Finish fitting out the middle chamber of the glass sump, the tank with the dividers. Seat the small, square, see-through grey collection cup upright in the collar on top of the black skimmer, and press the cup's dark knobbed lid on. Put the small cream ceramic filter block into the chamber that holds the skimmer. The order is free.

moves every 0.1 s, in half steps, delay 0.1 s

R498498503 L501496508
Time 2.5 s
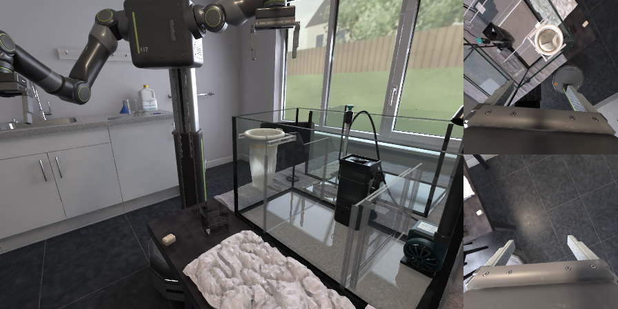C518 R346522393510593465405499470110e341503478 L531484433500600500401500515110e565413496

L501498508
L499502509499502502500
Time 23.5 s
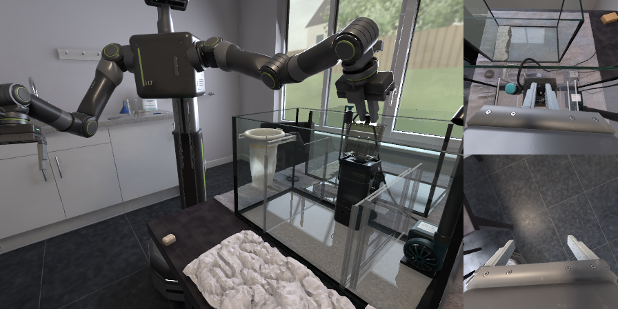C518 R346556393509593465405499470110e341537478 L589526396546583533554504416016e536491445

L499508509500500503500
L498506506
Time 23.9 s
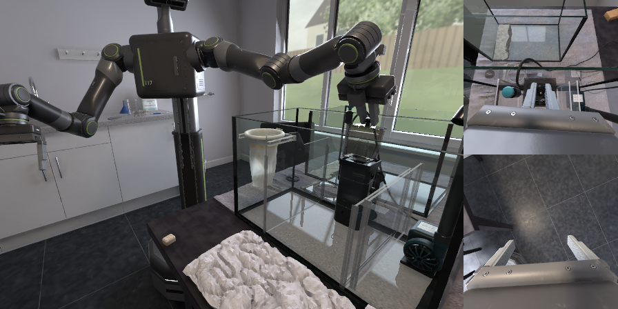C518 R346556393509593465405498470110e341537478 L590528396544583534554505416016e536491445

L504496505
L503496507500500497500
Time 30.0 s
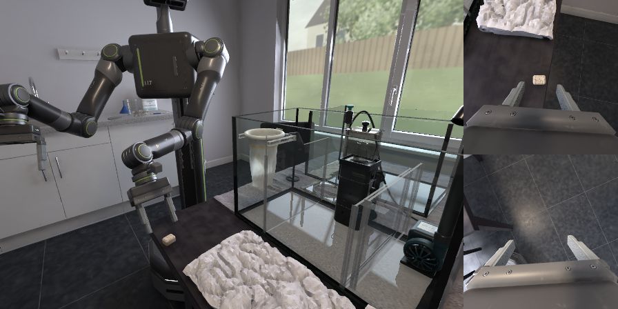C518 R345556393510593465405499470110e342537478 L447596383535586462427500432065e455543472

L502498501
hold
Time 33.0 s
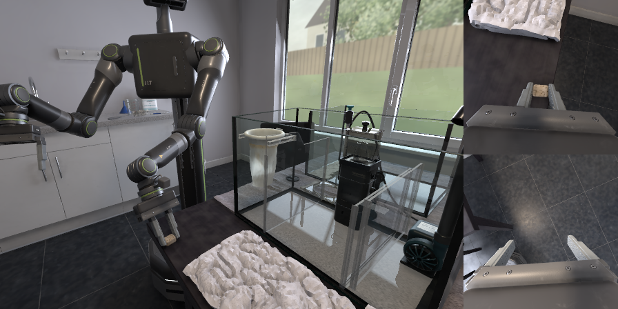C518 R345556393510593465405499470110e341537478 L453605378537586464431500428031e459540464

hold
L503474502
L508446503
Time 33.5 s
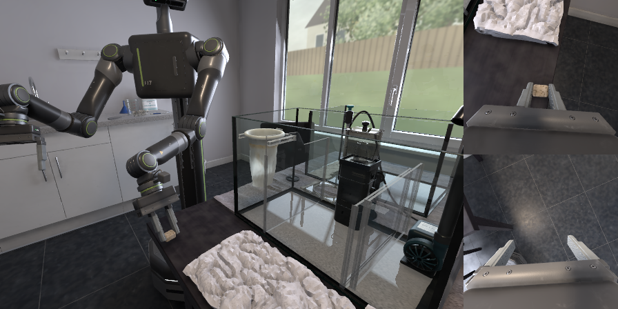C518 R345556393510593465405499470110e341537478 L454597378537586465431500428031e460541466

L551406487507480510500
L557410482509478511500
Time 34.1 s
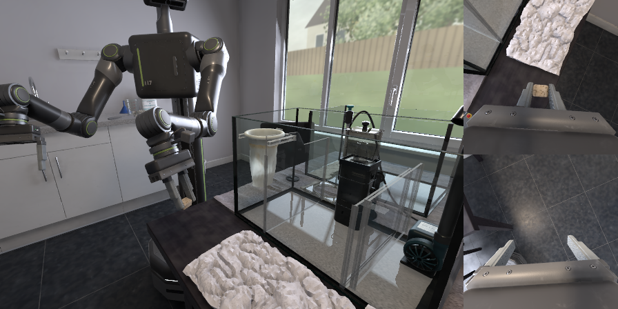C518 R345556393510593465405499470110e341537478 L471568371533592479449499414031e475532450

L569418468505482503500
L569420468502482504500
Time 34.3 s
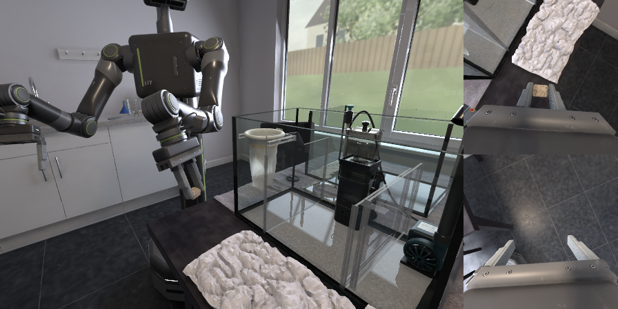C518 R345556393510593465405499470110e341537478 L479559367533593484455500411031e481525443

L573420471500480503500
L573422474500480503500
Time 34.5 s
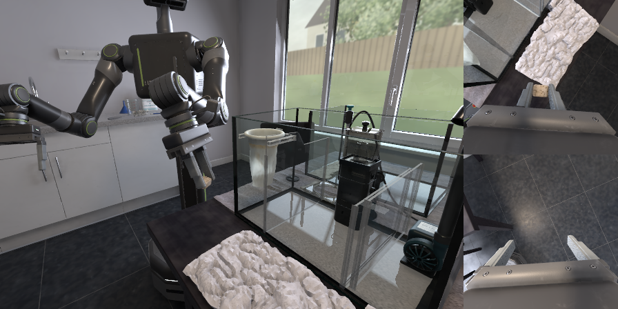C518 R345556393510593465405499470110e341537478 L486551363532594487461501408031e486518438

L574422479499480504500
L576422483498478503500
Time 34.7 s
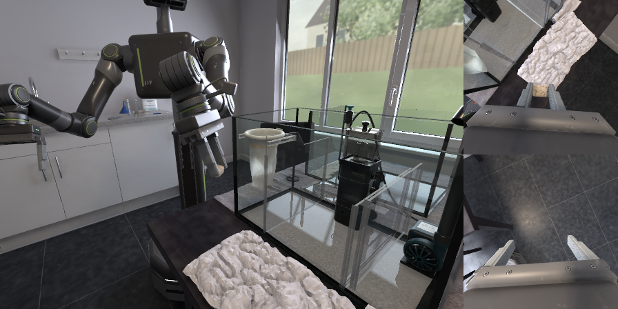C518 R346556393510593465405499470110e341537478 L494542360532594490469500405031e491511434

L579424490497478505500
L581426494497478505500
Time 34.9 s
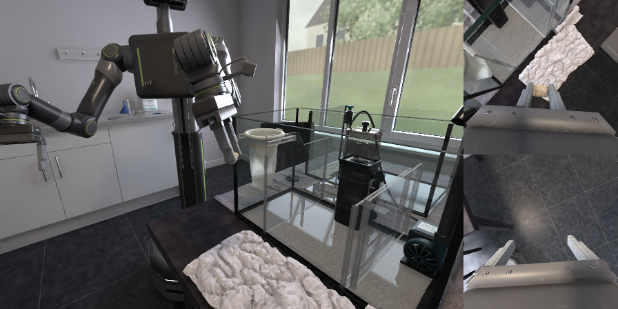C518 R346556393510593465405499470110e341537478 L503534358531595492477499403031e496504431

L583430500495478507500
L584432506493476507500
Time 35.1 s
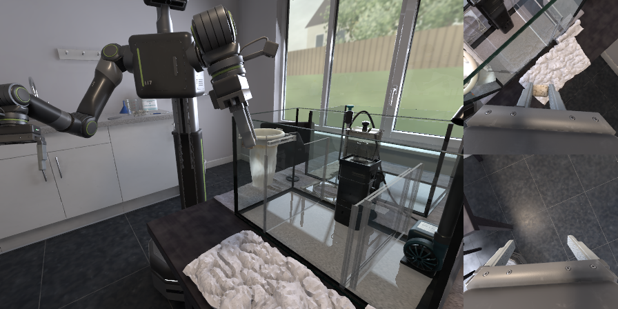C518 R346556393510593465405499470110e341537478 L512526357530595493486498401031e502498430

L591444513493474507500
L595458521494472508500
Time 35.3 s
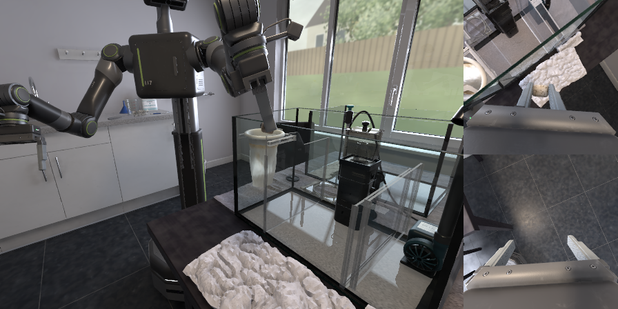C518 R346556393510593465405499470110e341537478 L522519357528596493495494400031e509492430

L596482534497470510500
L595504543499470512500
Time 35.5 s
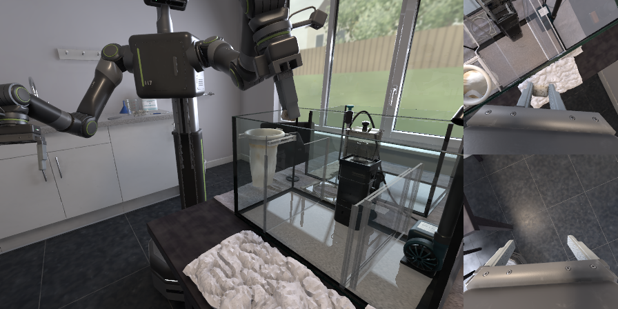C518 R346556393510593465405499470110e341537478 L533515360525597495507493400031e516489432

L586532549500470510500
L576552552503470510500
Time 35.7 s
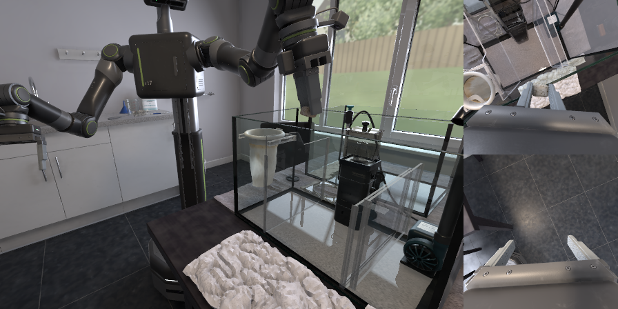C518 R346556393510593465405499470110e341537478 L543517364521598497518493402031e523489435

L565568554503470510500
L554576551503472510500
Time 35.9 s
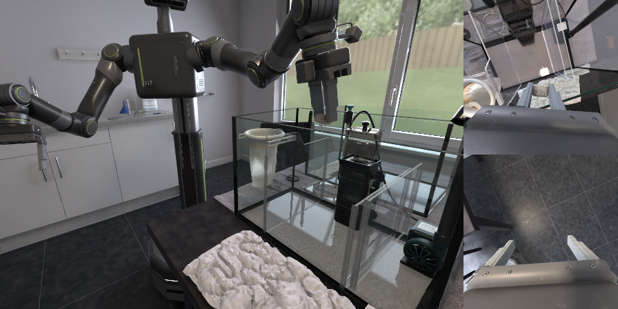C518 R346556393509593465405499470110e341537478 L552524370517599501530496405031e528492439

L547584548503472510500
L540590543503472507500
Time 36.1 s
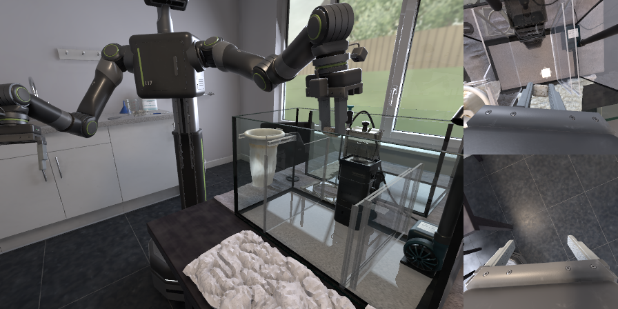C518 R346556393509593465405499470110e341537478 L558534375513599504540499408031e532495443

L530594537499474504500
L522598531498476503500
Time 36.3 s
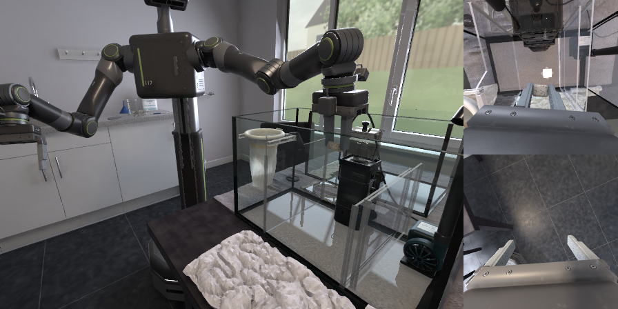C518 R346556393509593465405499470110e341537478 L562544379510599506550501413031e533498446

L514602525498478503500
L508600520497482500500
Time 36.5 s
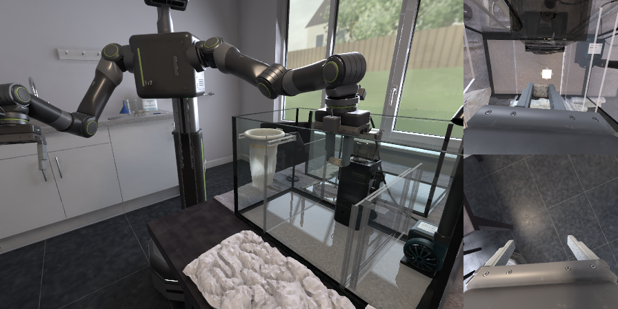C518 R346556393509593465405499470110e341537478 L565556382508599506558501418031e533501447

L500588517
L493576517498498499500
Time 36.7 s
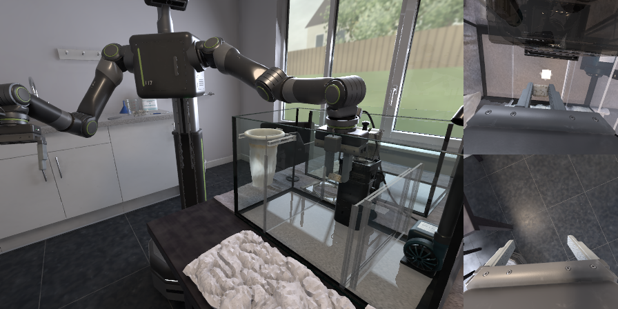C518 R346556393509593465405498470110e341537478 L566567383507600506562500422031e531504447

L492560519
L491544516
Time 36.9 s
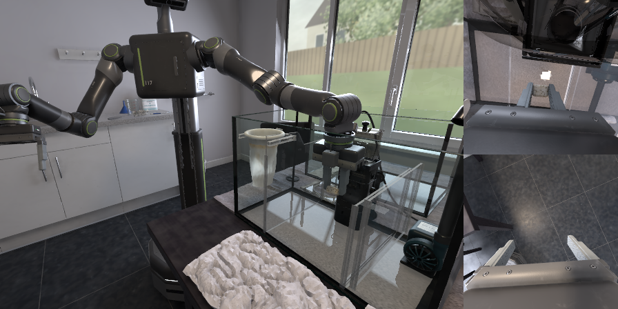C518 R346556393509593465405499470110e341537478 L565576385507600506563500422031e529506447

L495522511
hold
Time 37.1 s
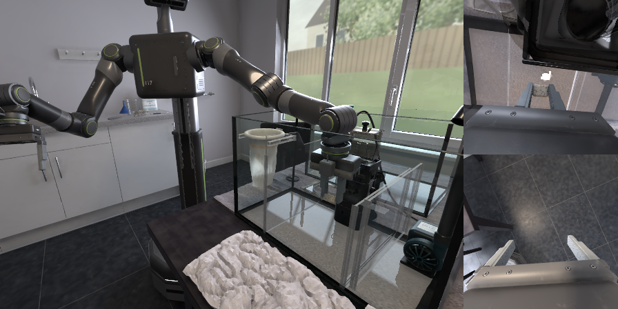C518 R346556393509593465405498470110e341537478 L565580386507600506563500422031e528506446

hold
hold
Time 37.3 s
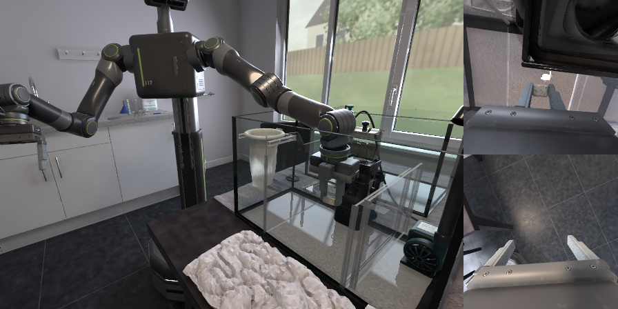C518 R346556393509593465405498470110e341537478 L565580386507600506562500422031e528506446

hold
L495494507500500500515
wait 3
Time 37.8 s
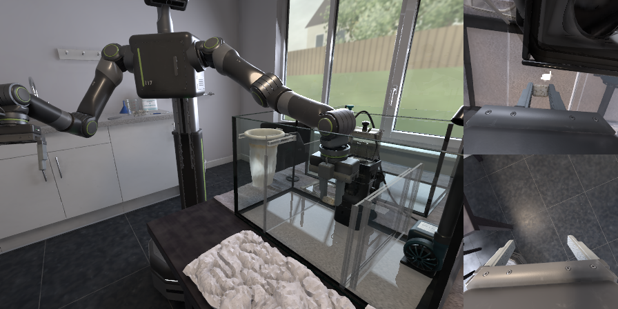C518 R346556393509593465405498470110e341537478 L565580386507600506562500422031e528506446

hold
L497496505
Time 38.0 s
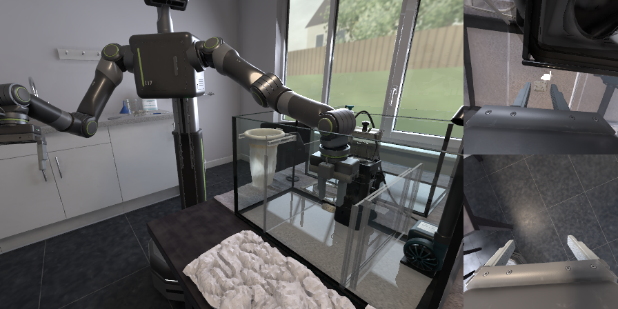C518 R346556393509593465405499470110e341537478 L565580386507600506562500422046e528506446

hold
hold
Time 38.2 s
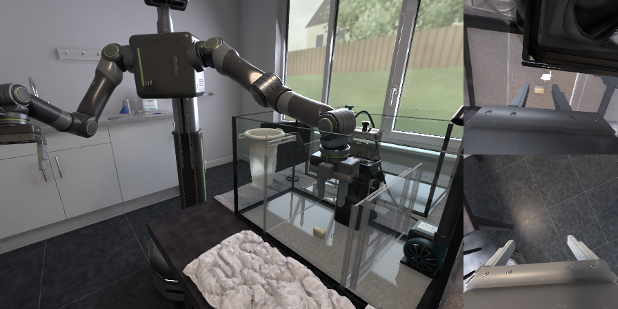C518 R346556393509593465405498470110e341537478 L565580386507600506562500422046e528506446

hold
hold
hold
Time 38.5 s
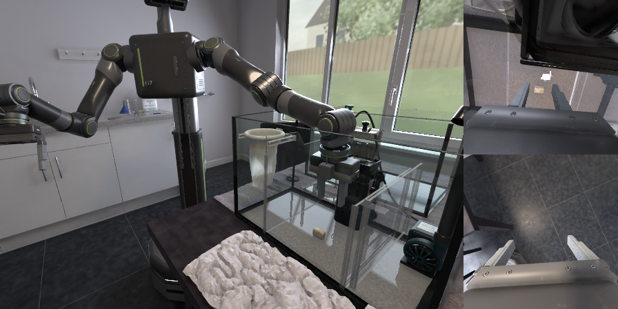C518 R346556393509593465405498470110e341537478 L565580385507600506562500422046e528506446

L498472499
L500446490
L499418484501504498500
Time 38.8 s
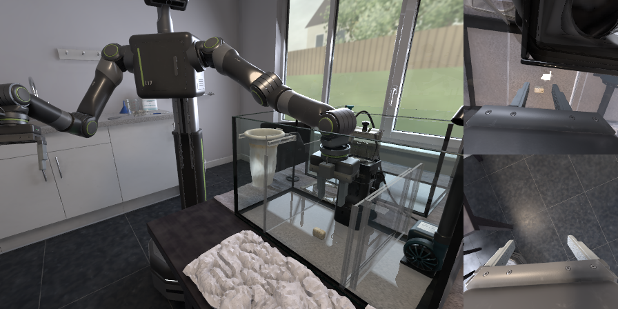C518 R346556393509593465405498470110e341537478 L565577384507600506562500422046e529504445

L497402480503510495500
L498394486504518491500
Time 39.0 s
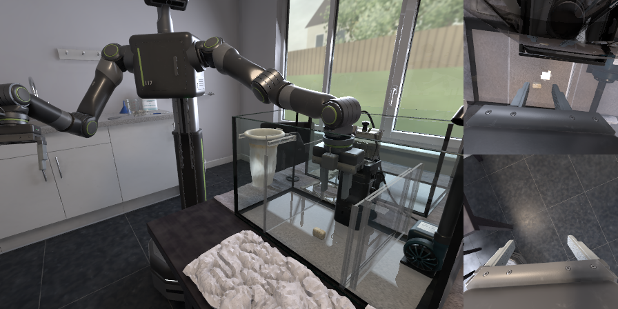C518 R346556393509593465405498470110e341537478 L565568382508599506561500420046e529500444

L495398494505528489500
L497410500505534489500
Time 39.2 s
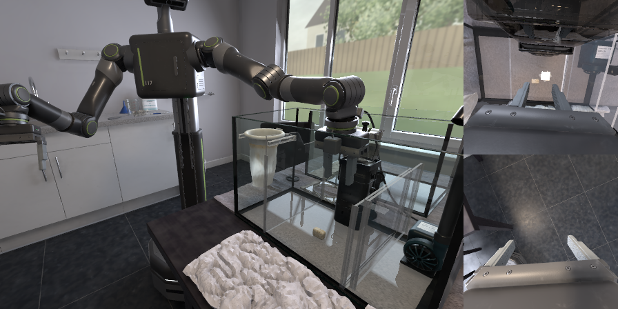C518 R346556393509593466405499470110e341537478 L565556380513599507554499416046e531500445

L496418502507534487500
L495428504506534485500
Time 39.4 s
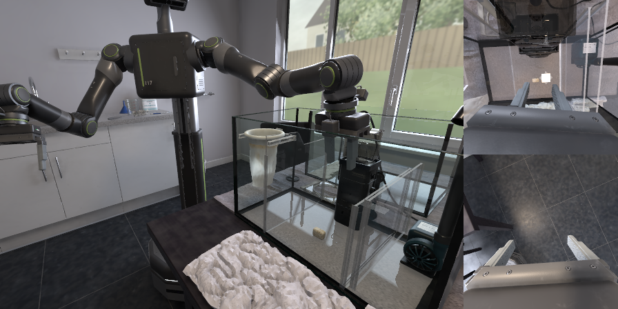C518 R346556393509593465405498470110e341537478 L565547379518598507542499409046e532499445

L493434503504534483500
L495440504503532482500
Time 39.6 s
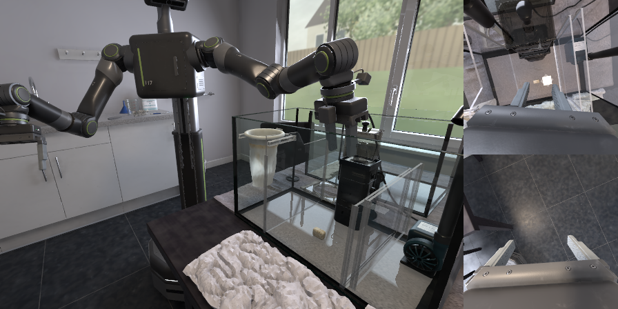C518 R346556393509593466405498470110e341537478 L565539379525597506529498404046e533500446

L497442505501530481500
L494446505502530480500
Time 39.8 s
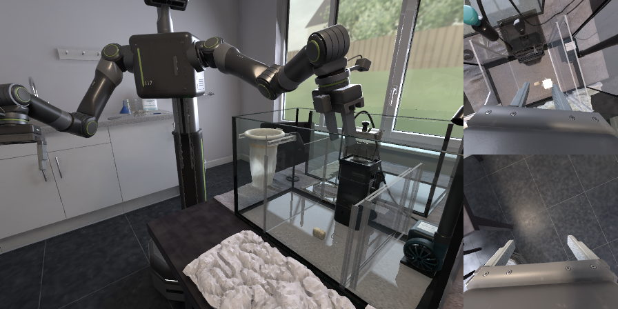C518 R346556393509593466405499470110e341537478 L564533379532595503517497402046e534501448

L494450505502532480500
L494452505501532478500
